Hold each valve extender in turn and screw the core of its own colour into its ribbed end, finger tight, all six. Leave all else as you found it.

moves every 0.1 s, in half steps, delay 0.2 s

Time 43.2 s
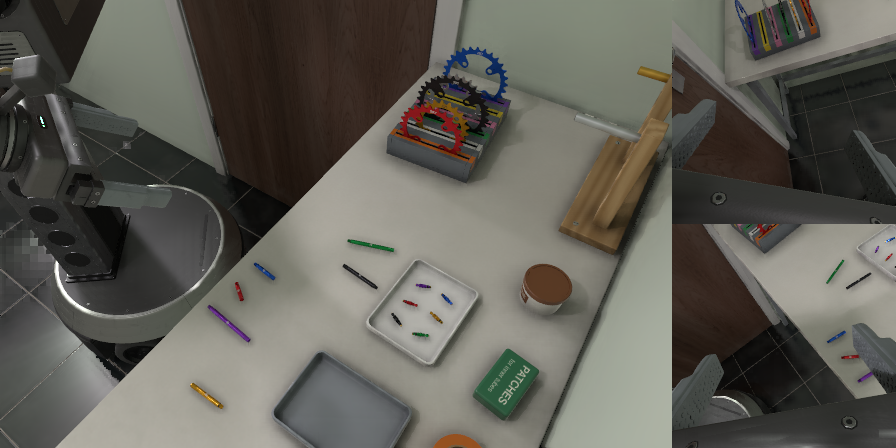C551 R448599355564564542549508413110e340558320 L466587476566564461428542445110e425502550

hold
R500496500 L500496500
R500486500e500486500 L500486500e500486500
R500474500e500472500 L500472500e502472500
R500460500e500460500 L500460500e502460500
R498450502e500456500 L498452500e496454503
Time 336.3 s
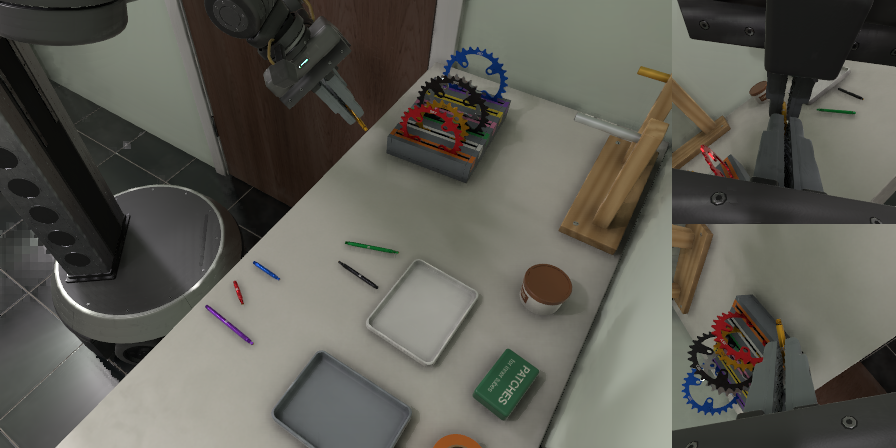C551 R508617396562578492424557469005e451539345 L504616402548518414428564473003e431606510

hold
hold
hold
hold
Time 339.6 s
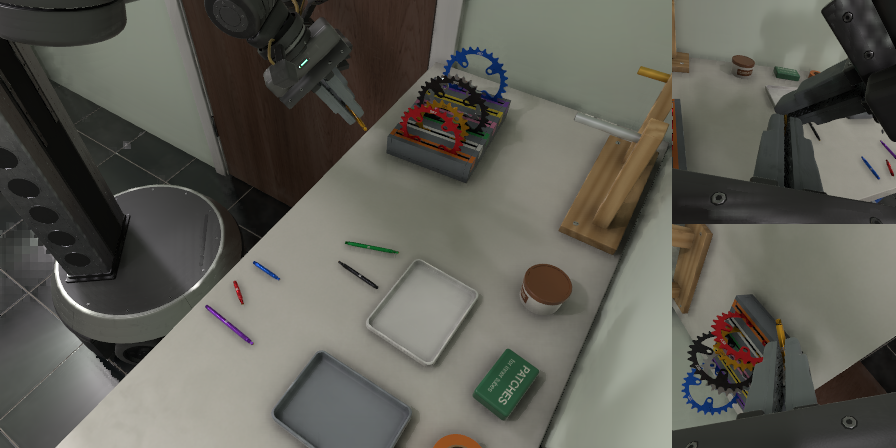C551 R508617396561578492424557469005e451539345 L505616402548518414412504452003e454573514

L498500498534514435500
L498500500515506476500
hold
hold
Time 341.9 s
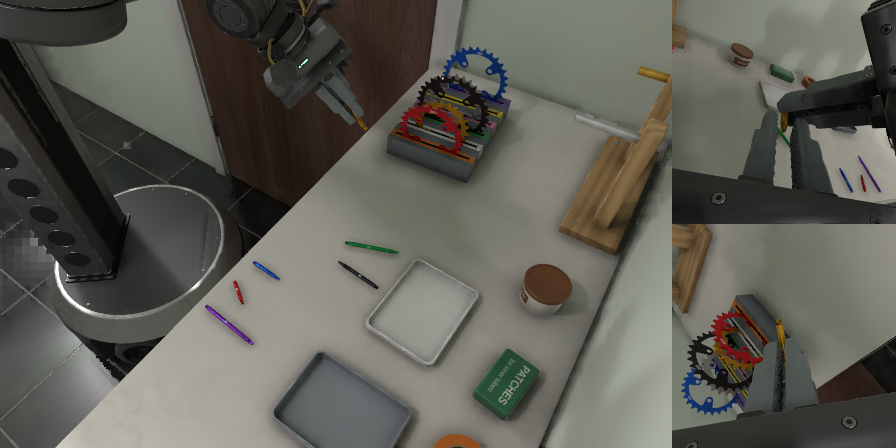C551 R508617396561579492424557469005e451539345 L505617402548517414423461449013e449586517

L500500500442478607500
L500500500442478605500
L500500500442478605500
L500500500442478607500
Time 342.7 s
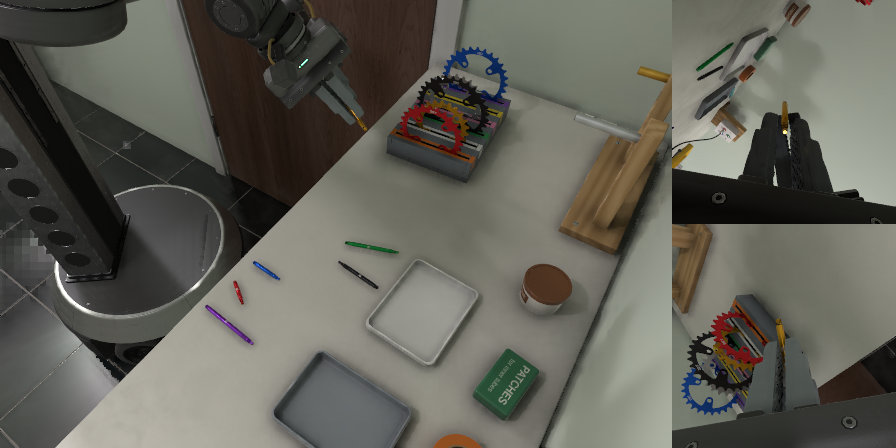C551 R508617396561578492424557469005e451539345 L505617402548517414566428522013e431605510

L500498500442480607500e500500500
L500498500440480609500e500500500
L500500500440478609500e500500500
L500498500442478607500e502498502
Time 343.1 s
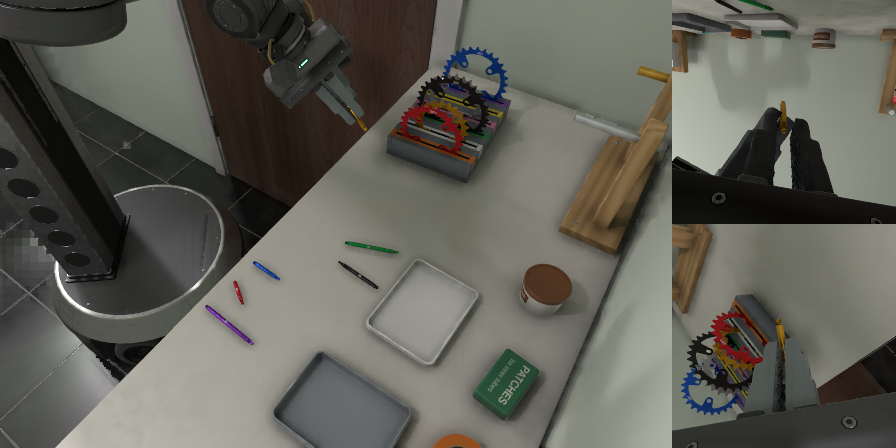C551 R508617396561579492424557469005e451539345 L505617402548517414588496548013e430606510

L500500500442478609500e500500500
L500500500440478609500e500500500
L500500500442480607500e500500502
L500498502440478607500e502498502
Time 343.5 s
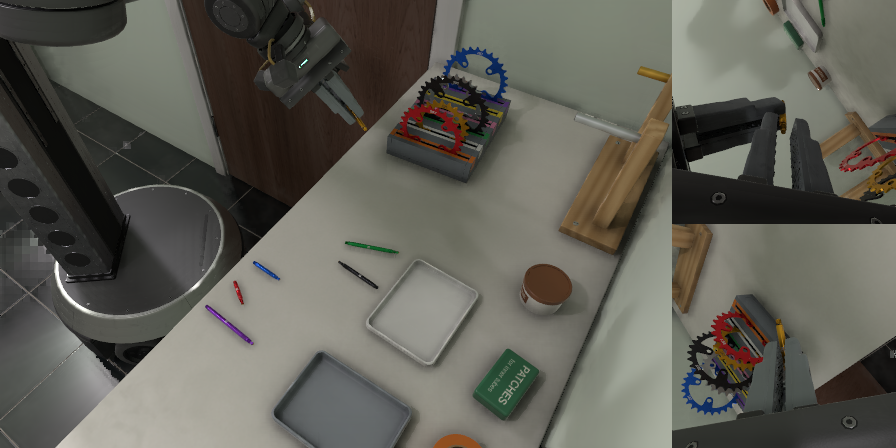C551 R508617396561578492424557469005e451539345 L505617402548518414550574544013e430606510

L500498502442478607500e498500500
L498500500440478609500e500500500
L498500500440480607500e500500500
L500500500445480600487e502500500
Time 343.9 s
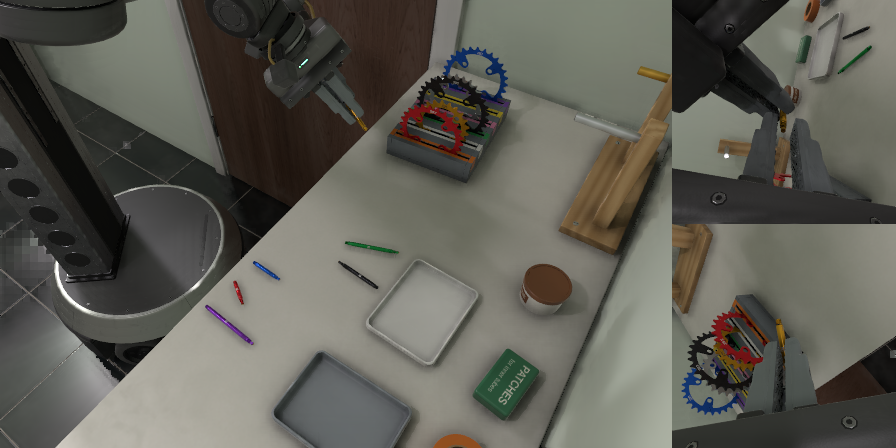C551 R508617396561578492424557469005e451539345 L505617402548518414466594500013e430606510

L500500500465486567500
hold
L498498500496500503500
hold
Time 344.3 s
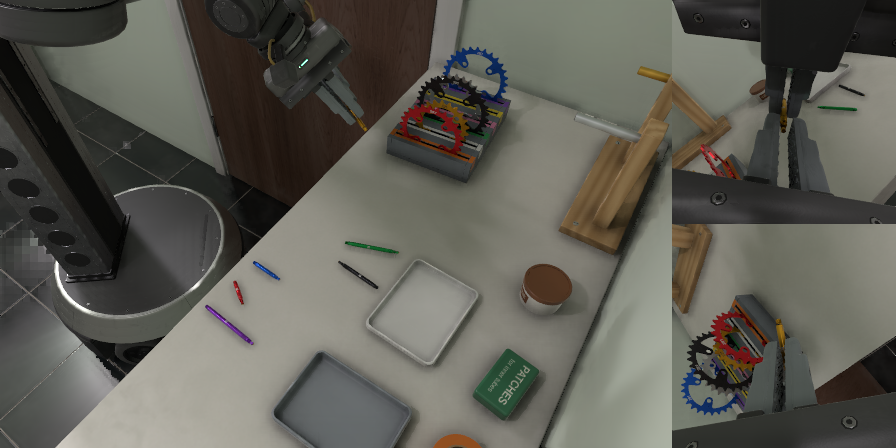C551 R508617396561579492424556469005e451539345 L505617402548518414428565473004e430606509

L500500500500500500500
L500500500
hold
hold
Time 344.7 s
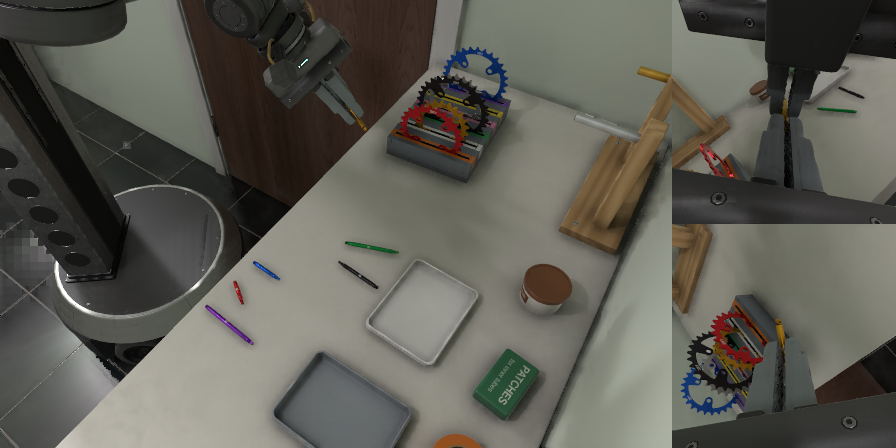C551 R508617396561579492424556469005e451539345 L505617402548518414428564473003e430606509

L498500500522510457500
L500500500547518413500
L500500500558522393500
L500500500560522393500
L498500500560522393500
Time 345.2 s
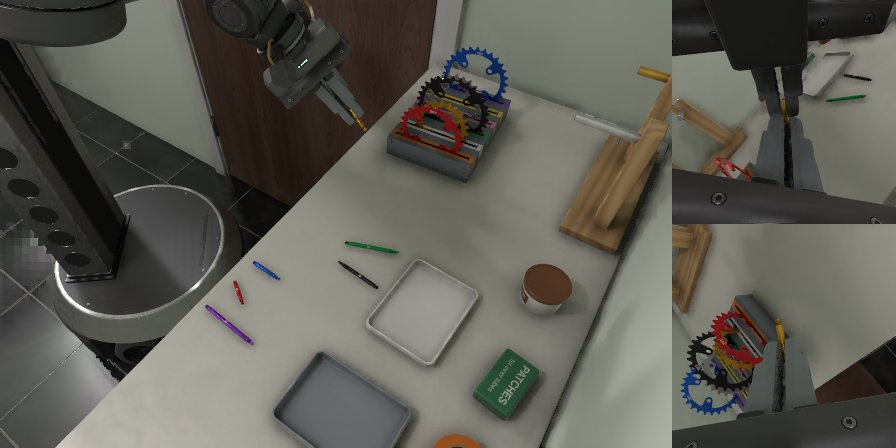C551 R508617395561579492424556469005e451539345 L505617402548517414458591495003e435603513

L498500500560522393500e541456519
L498500498558522395500
L500500500558522393500
L498502500558522393500e537450503
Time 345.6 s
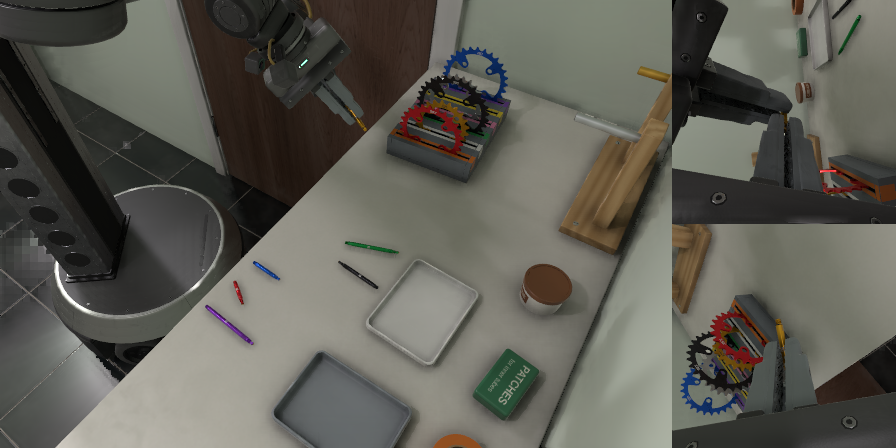C551 R508617396561579492424556469005e451539345 L505617402549517414534586537003e443594517

L498500500560522393500
L498500500560522395500
L498502498560522393500e526444486
L500502498560522391500
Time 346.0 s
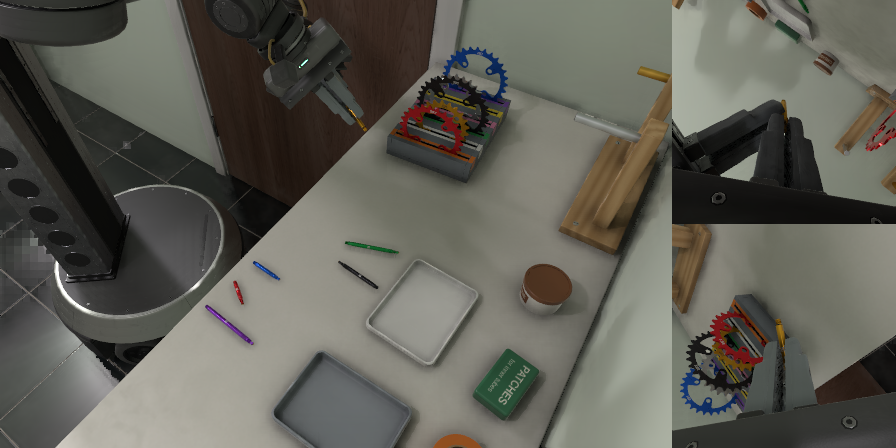C551 R508617396561579492424556469005e451539345 L505617402548517414581528551003e448587517

L500502500558520393500
L500502500558520395500e512466486
L500500500558520395500e505484493
L500500500560522393500e502494498
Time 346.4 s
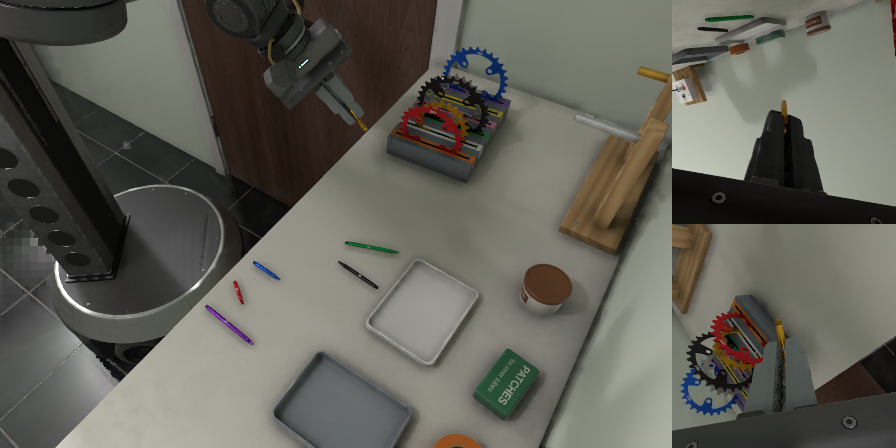C551 R508617396561579492424556469005e451539345 L505617402548516414571435527003e453575514

L498500500558522393500e500500500
L498500500558522393500e500502502
L500500500560520391500e500500500
L500500500558520393500e500498498
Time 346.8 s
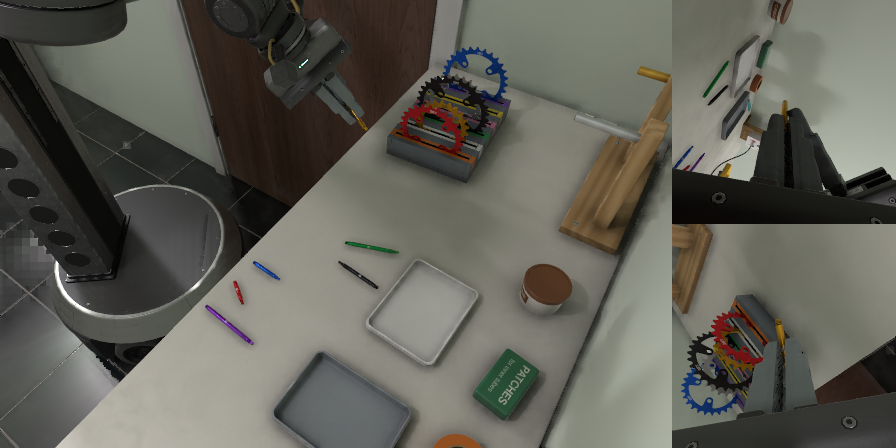C551 R508617396561579492424556469005e451539345 L505617402548517414504402483003e453574513

L500500500558522393500e500500500
L500500500558522393500e500498500
L500500500560522391500e500500500
L500500500560522391500e500500500
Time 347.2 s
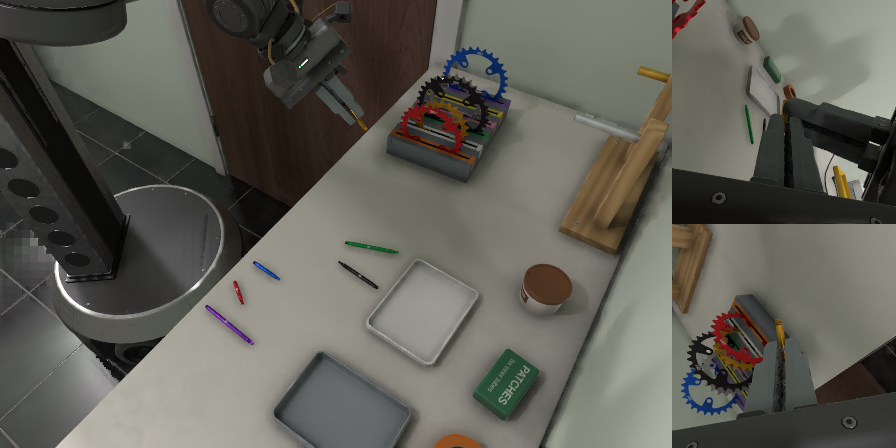C551 R508617396561579492424557469005e451539345 L505617402548517414442433454003e453574513

L498500500558522393500e500500500
L498500500560522391500e500498500
L500500500555520400510e500502500
L500500500536514437500
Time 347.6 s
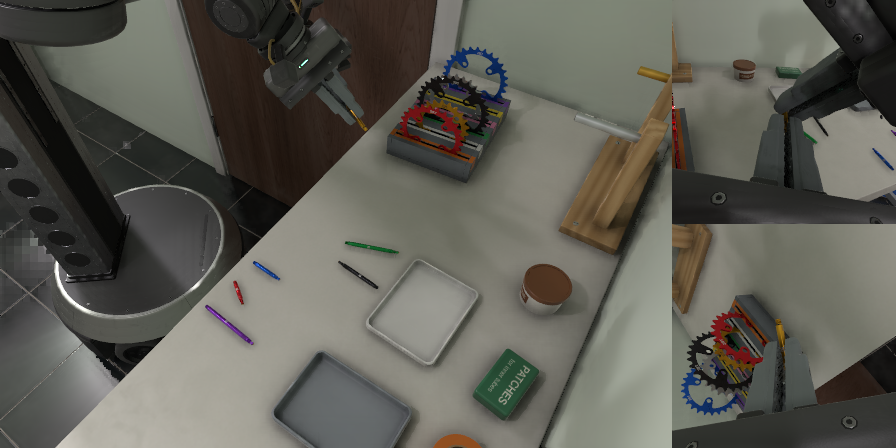C551 R508617396561579492424556469005e451539345 L505617402548518414414526457003e453574513

L500500500515506474500
hold
hold
hold
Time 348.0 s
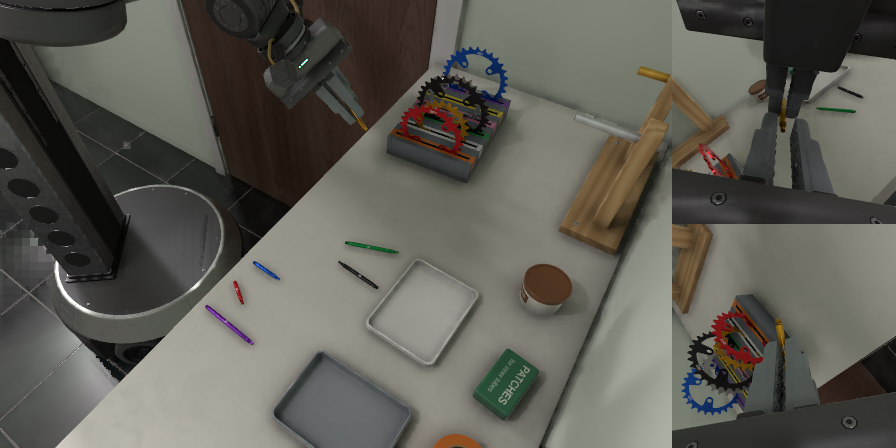C551 R508617396562578492424557469005e451539345 L505617402548518414429565474013e454573513

L498500500476492544500
L498500500451482587500
L500500502440478609500
L500498502440478609500
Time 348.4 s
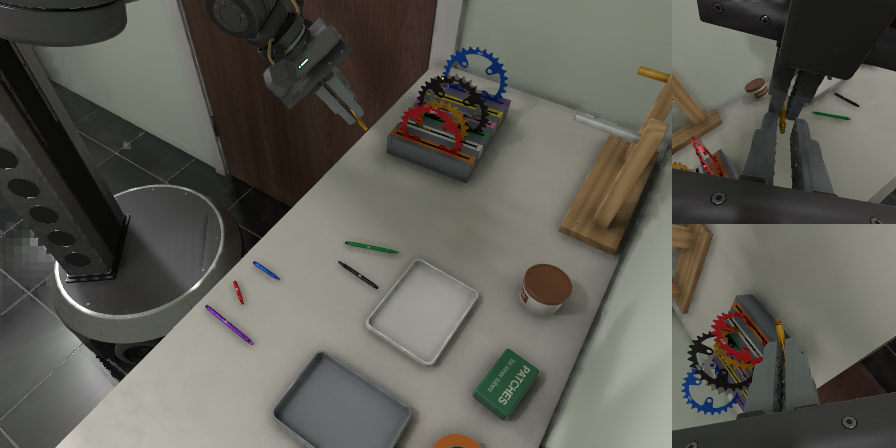C551 R508617396561578492424557469005e451539345 L505617401548518414419547464013e453575514

L500498500442480607500
L500500500442480607500
L500500502442478607500
L500500500442478609500
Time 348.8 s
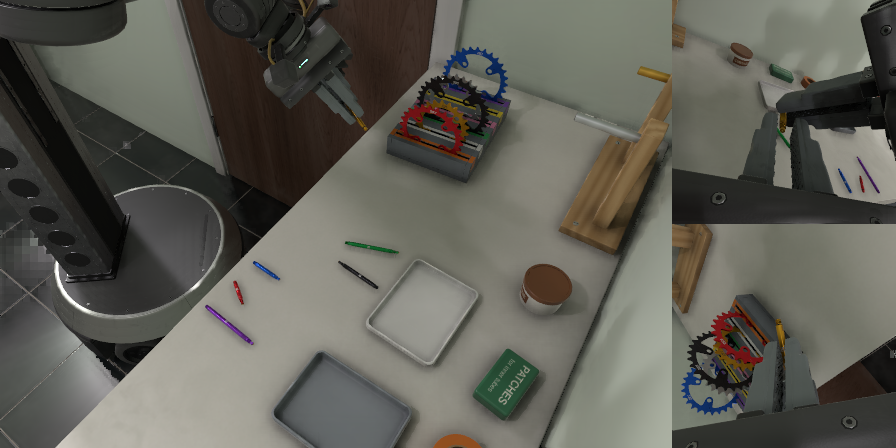C551 R508617396561579492424557469005e451539345 L505617401548517414423461450013e448586517

L500498500442478607500
L500498500442478607500
L498500500440478609500
L498498500442478607500
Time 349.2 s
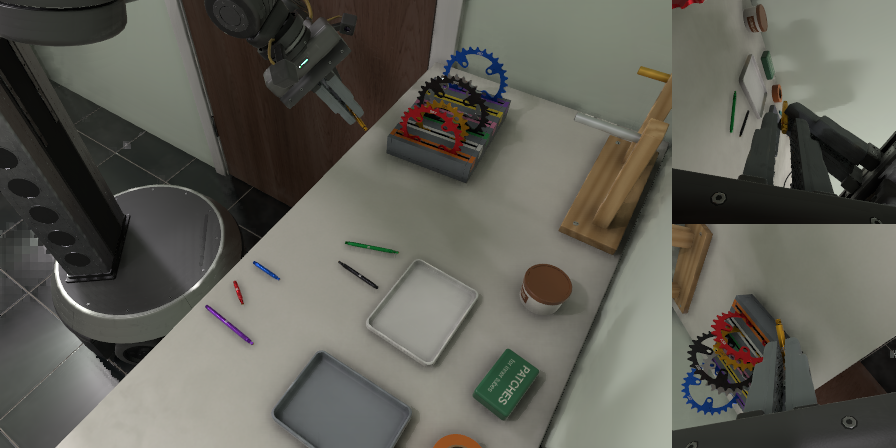C551 R508617396561579492424557469005e451539345 L505617402548517414495403478013e439599515

L500500500442478607500
L500500500442478607500e471520478
L500500500442480607500e491506491
L500500500440480609500e498500498
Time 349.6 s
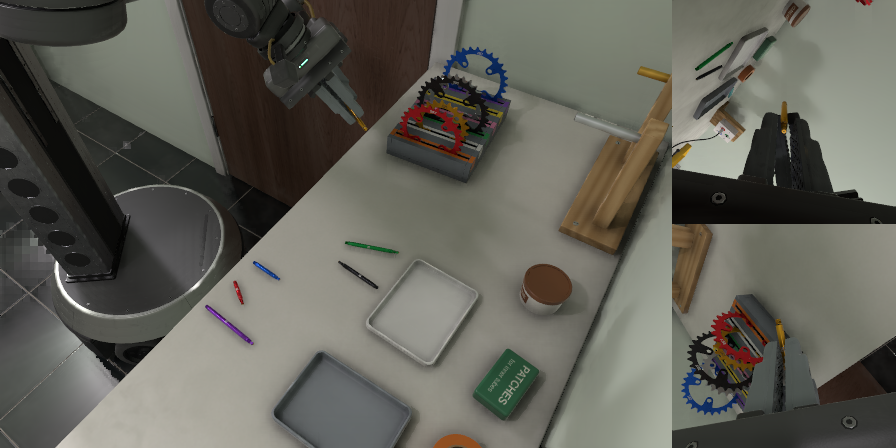C551 R508617396561578492424557469005e451539345 L505617402548517414565427522013e431605510

L500500500440478609500e500500500
L500500500440478609500e500500500
L500498502442478607500e502498502
L500498500442478609500e500500500
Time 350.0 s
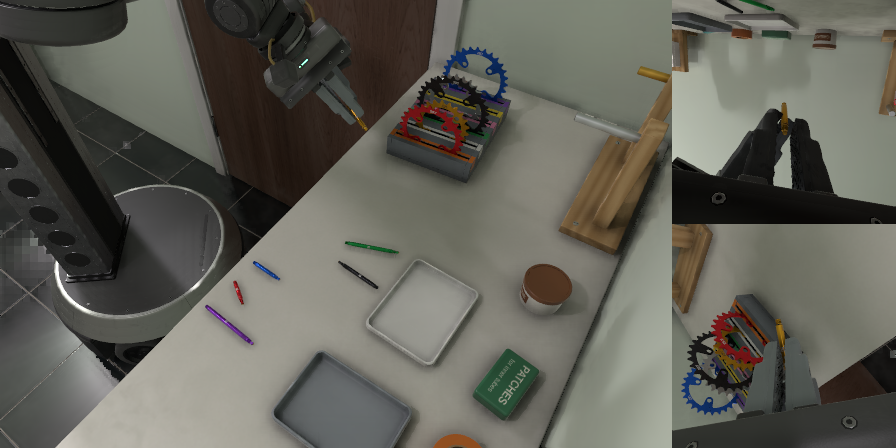C551 R508617396561579492424557469005e451539345 L505617402548517414587496548013e430606509

L500500500440478609500e500500500
L500500500440478609500e502500502
L500500502442480607500e502498502
L498500500440478609500e500500500
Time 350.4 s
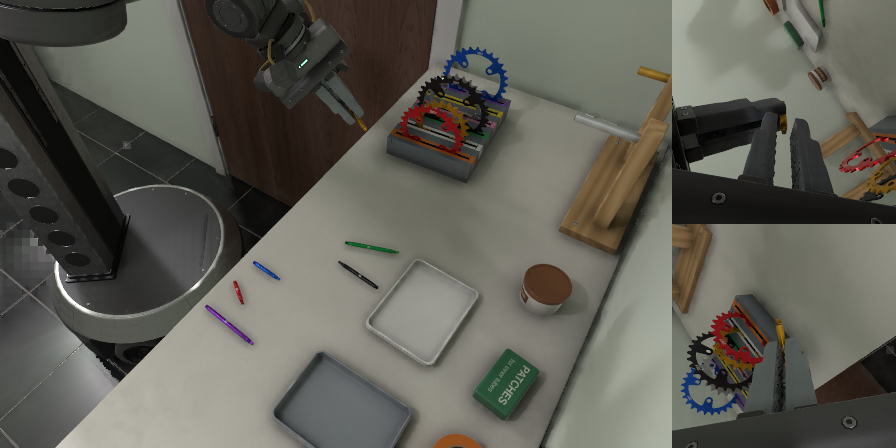C551 R508617396561579492424557469005e451539345 L505617402549517414551574544013e430606509

L498500500440478609500e498500498
L500498500442478607500e502498502
L500498500440478609500e502500500
L500500500443480601487e500500500
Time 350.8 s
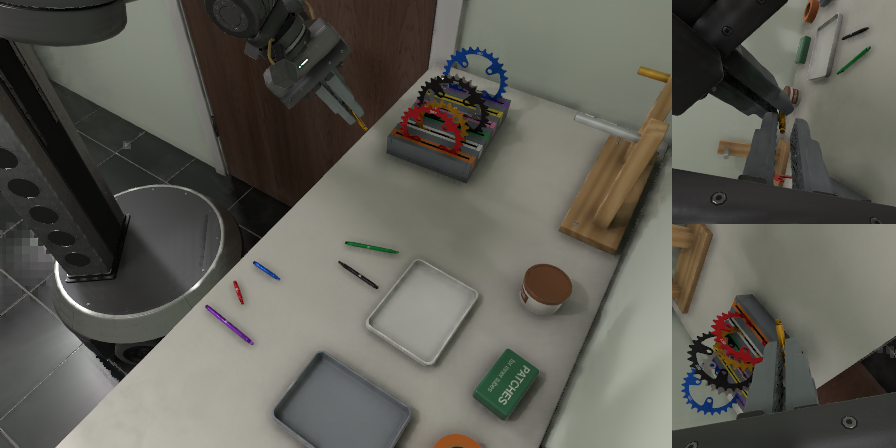C551 R508617396561578492424557469005e451539345 L505617402548518414476597506013e430605509

L498500500463488566500
L500500502487494526500
hold
L500500500500500500500
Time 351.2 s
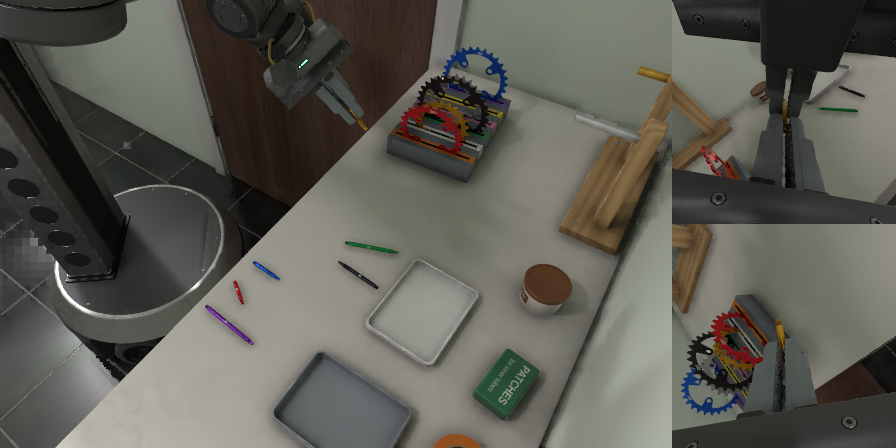C551 R508617396561579492424557469005e451539345 L505617402548517414429565473004e430605509

hold
hold
L500500500524508456500e521486517
L500500500547518413500
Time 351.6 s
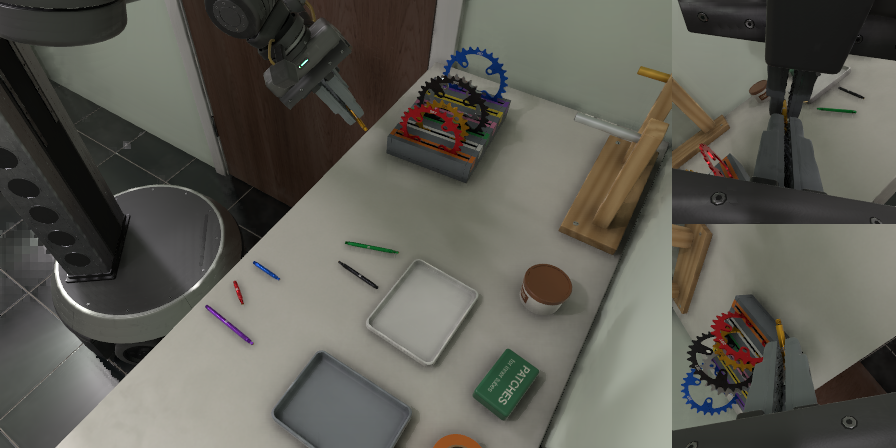C551 R508617396561579492424557469005e451539345 L505617402548518414428564473003e430606509

L500500500558522393500
L500500500558522395500e542464525
L498500500560522393500
L498500500558522393500e543454516
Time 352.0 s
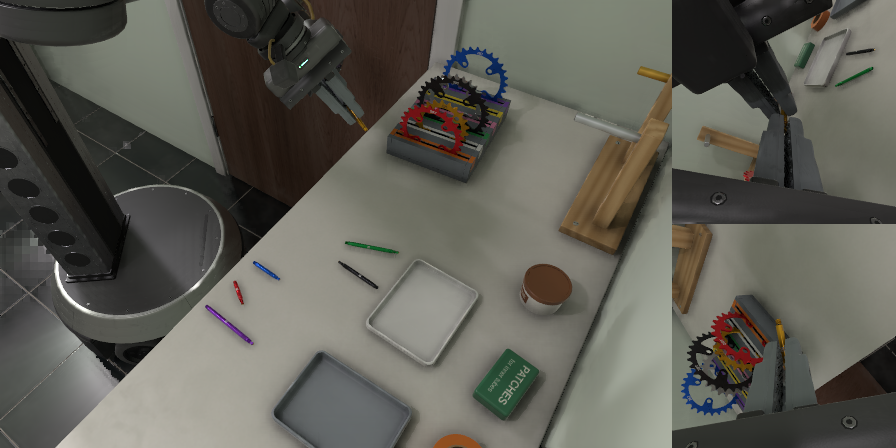C551 R508617396561579492424556469005e451539345 L505617402549517414486598512003e438600515

L498500500558522393500
L500500500560522393500
L500500500560522393500e534446499
L500500498560522391500
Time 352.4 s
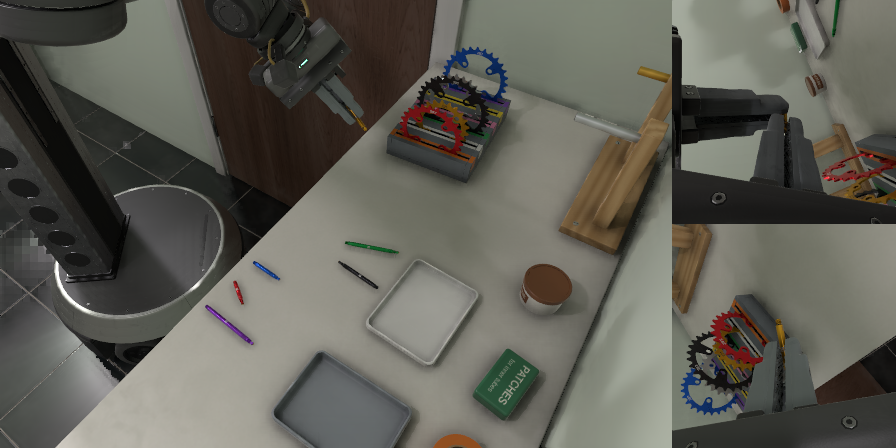C551 R508617396561579492424556469005e451539345 L505617402548517414551575543003e444593517

L498502498558522393500e529444488
L498502500560520393500
L498500500560520393500
L500500500558520395500e512462484
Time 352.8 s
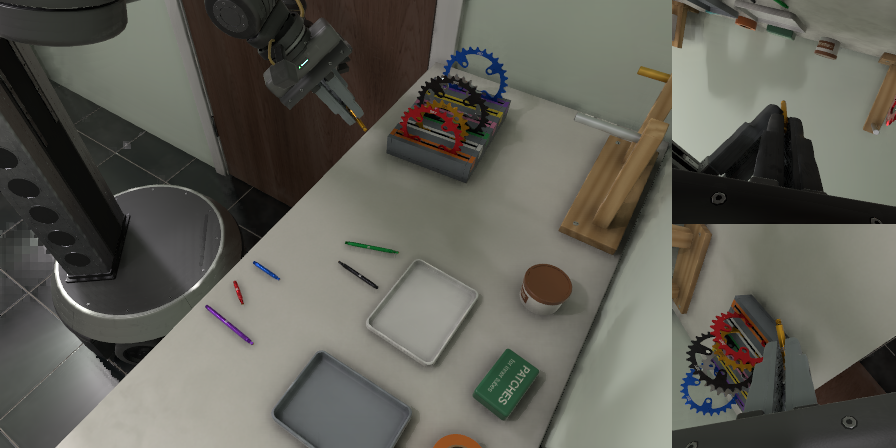C551 R508617396561579492424556469005e451539345 L505617402548517414588495548003e450582516

L500500500558522393500e505480489
L500502500560522393500e501494496
L498502500560522391500e502498498
L498500500558520393500e500500500
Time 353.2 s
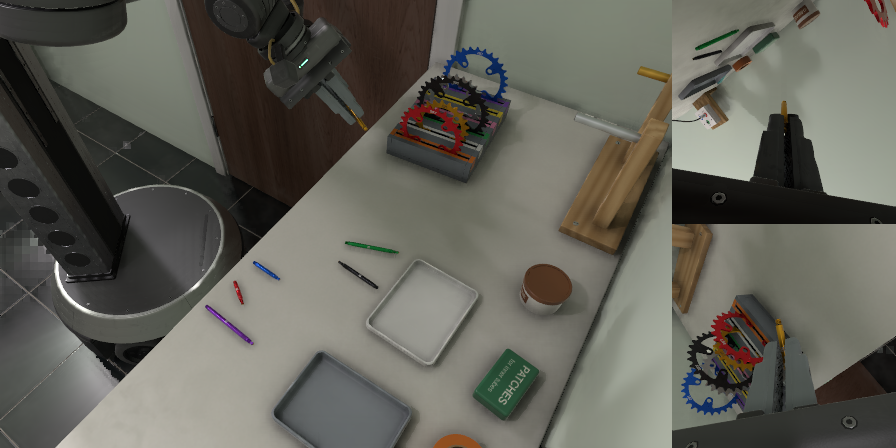C551 R508617396561579492424557469005e451539345 L505617402548517414550414511003e453574513

L500500500560522391500e500502500
L500500500558522393500e500502502
L500500500560522391500e500498500
L500500500558520391500e500498498
